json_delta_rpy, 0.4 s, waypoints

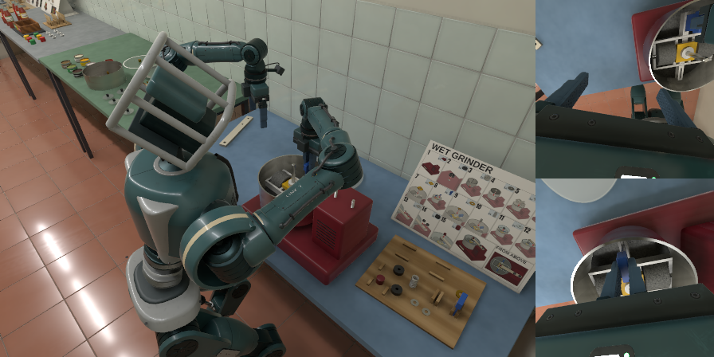R 458 87 217, 0 2 -100, 23 -97 -2, 13. L 360 249 354, -1 0 -100, -18 -98 0, 110. Base. Camera -78 -680 952, 34 68 -65, 88 -47 -4

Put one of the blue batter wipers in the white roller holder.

{"right": {"position": {"x": 0.3, "y": -0.1, "z": -6.5}, "grip": 0.00}, "left": {"position": {"x": 0.1, "y": 0.2, "z": -0.2}}}
